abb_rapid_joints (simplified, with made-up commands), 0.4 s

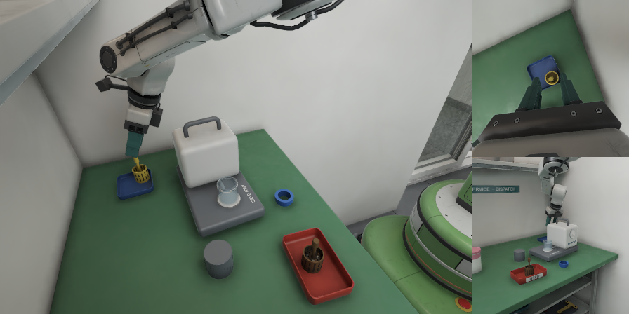R joints 2 75 107 39 -77 -48 141, 979 -284 110, 40 -8 -91, -20 -98 0, 38. Torso joints 514. Base. Camera 885 316 466, -21 -77 -60, -95 30 -5
MoveAbsJ [1.7,75.3,106.8,39.2,-77.1,-48.3,140.5], v10, fine, tool0;
g_MoveTo 38.0;
Set_torso [513.5];
Set_base [0.0,0.0,0.0];

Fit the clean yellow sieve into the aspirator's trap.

MoveAbsJ [3.9,72.6,105.2,33.2,-77.6,-46.6,144.2], v60, fine, tool0;
Set_base [0.1,-0.1,0.0];
